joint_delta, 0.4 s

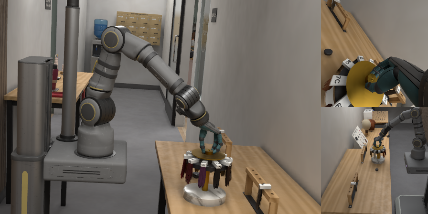R joints 35 7 9 121 47 32 -77, 455 -102 175, 0 2 -100, 96 26 0, 21, tips 13 21 104, 17 55 105, 3 55 105. Torso joints 569. Base. Camera 146 -1509 594, 9 98 -19, 99 -8 8

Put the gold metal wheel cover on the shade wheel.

R501508502503510492487485t501517495i500490497m501493497 B500500500
